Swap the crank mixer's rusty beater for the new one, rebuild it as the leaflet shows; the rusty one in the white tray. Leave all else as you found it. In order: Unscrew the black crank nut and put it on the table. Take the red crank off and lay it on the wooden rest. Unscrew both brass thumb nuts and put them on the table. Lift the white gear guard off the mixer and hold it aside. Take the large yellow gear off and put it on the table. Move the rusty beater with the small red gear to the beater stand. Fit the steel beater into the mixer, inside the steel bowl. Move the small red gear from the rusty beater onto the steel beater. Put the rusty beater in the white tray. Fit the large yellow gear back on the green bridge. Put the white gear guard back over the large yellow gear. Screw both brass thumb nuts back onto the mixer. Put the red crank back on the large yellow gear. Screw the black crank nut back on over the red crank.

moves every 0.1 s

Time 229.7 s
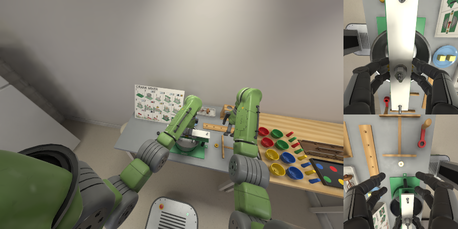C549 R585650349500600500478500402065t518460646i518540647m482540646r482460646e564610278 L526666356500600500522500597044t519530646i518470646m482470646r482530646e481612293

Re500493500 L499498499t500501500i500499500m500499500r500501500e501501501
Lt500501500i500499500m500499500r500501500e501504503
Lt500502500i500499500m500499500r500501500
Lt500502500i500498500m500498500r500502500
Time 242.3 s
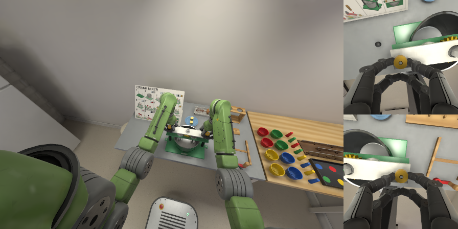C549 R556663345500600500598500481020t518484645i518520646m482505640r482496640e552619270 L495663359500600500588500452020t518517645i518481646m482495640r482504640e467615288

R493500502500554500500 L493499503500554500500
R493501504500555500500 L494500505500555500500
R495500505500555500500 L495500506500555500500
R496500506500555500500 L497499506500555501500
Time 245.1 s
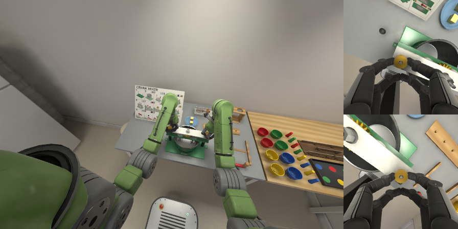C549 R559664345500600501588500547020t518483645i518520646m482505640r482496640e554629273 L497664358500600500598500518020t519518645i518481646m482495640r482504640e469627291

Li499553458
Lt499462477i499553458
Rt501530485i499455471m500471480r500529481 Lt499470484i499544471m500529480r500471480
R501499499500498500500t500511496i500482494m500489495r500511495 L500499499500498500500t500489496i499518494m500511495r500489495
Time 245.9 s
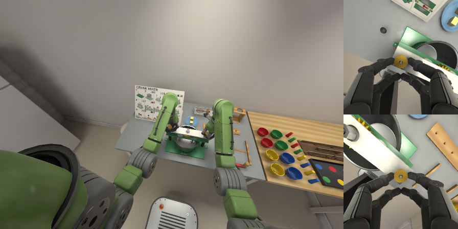C549 R560663345499600500586500551026t518480646i518522647m482507641r482493641e554629273 L497663358500600500597500523026t519521646i518479646m482493641r482507641e469626291

R501498500500493500500t500495500i500505500m500507501r500492501 L501498499500493500500t500505500i500495500m500493501r500507501
R503498502500475500500t500493500i500506500m500513503r500486504 L503498500500475500500t499507500i500494500m500487503r500513503
R505498504500456500500i500503500m500515504r500485504 L506499502500456500500t499506501i500496500m500485504r500515504
R504499505500448500500t500498501m500512504r500488504 L507499503500448500500t499501501m500488504r500512504
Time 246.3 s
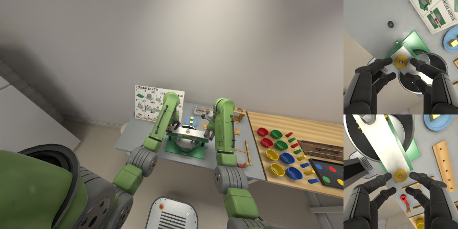C549 R561663347500600500554501584038t518473646i518527646m482520645r482480644e554626274 L499663359500600499577501564038t519528646i518474646m482480644r482520645e470623291

R503499506500446500500m500508502r500493502 L506499505500446500500m500492503r500508503
R501499507501446500500m500504501r500496501 L503499506501446500500t500499500
R500499507501446500500r500498501 L502499506501446500500
R498499506500446500500r500498501 L500499506500446500500
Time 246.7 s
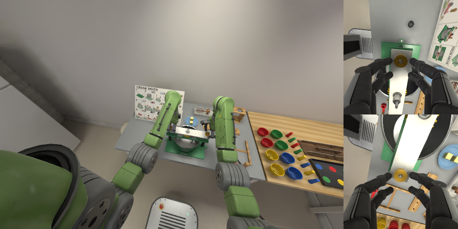C549 R562663350500600500474500597037t518474647i518526646m482525646r482474646e554622276 L501663362500600500505500600037t518526646i518474646m482475647r482525647e471618293

R496499506500446500500e500495505 L499499507500446500500m500499500r500501500e501492508
R494499506500446500500m500501500 L497499507500446500500
R494499505500447500500 L496500506500447500500
R493499503501447500500 L494499505501446500500
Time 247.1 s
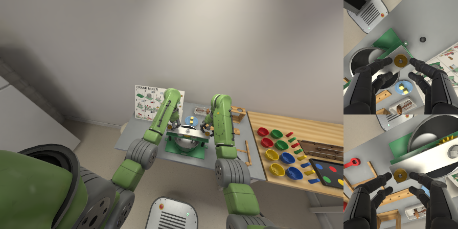C549 R560662353500600499412500547037t518474647i518526646m482526646r482474647e554619278 L500663366500600499430501571037t518527646i518474646m482474647r482526647e471613295

R492499501501446500500 L493499503501446500500
R491499499500446500500 L492499502500447500500
R492499498500446500500 L491499501500446500500
R492500496500446500500 L492499499500446500500
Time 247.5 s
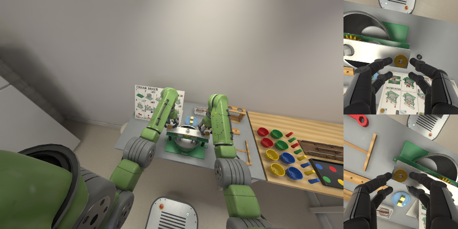C549 R556662353500600500406500467037t518474647i518526646m482526646r482474647e552615278 L496662367500600500400500497037t518527646i518474646m482474647r482526647e470609295

R492500495500446500500 L492499497500446500500
R494499494500446500500 L492499496500446500500
R495499492500446500500e499496499 L493499494500446500500e496498495
R496499491500446500500e498500498 L494500492500446500500e497504495
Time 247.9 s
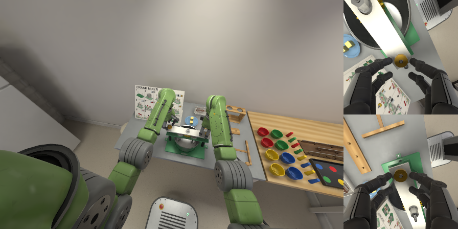C549 R554662351500600500451500413037t518474647i518526646m482526646r482474647e551613275 L493662366500600500427500431037t518527646i518474646m482474647r482526647e468606293

R498499490501447500500 L495500492500447500500e497506495
R500499491501446500500e500498494 L497499492500446500500e498505495
R501500491500446500500e500501498 L499499491500446500500e499506494
R503500491500446500500e501502500 L501500490500446500500e500506495
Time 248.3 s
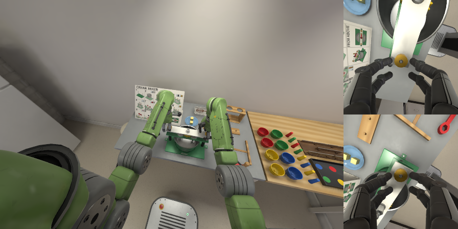C549 R553662348500600500540500408037t518474647i518526646m482526646r482474647e551613272 L492662362500600500510500401037t518527646i518474646m482474647r482526647e466608290

R505500492500446500500e501501499 L502499491500446500500e500504495
R506500493500446500500 L503500492500446500500e501504496
R506500494500446500500e501496497 L505500493500446500500e502505498
R507500495500446500500e501500500 L506501493500446500500e502502499
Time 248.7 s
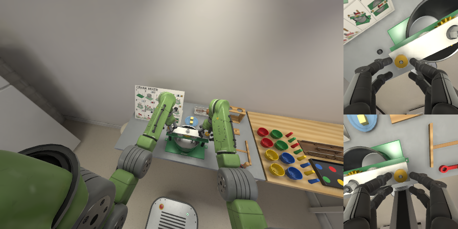C549 R556663345500600500595500467037t518474647i518526646m482526646r482474647e552613269 L494663359500600500580500440037t518527646i518474646m482474647r482526647e466611288

R507501497500450500500e502503501 L506501494500450500500e502499499
R505500498500469500500 L504499497500469500500e502499501
R502500498500489500500 L502500499500489500500
L500500499
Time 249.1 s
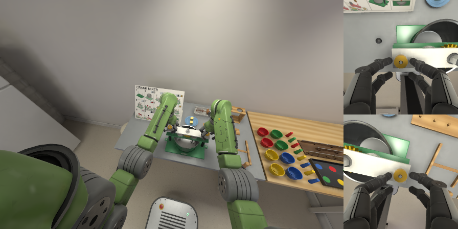C549 R558663345500600500600500505037t518474647i518526646m482526646r482474647e552613268 L495663358500600500597500475037t518527646i518474646m482474647r482526647e467611287

Re501487501
hold
R499499499
Rt500503500i500498501m500498501r500503500 Lt500498500i500502500m500503500r500497500
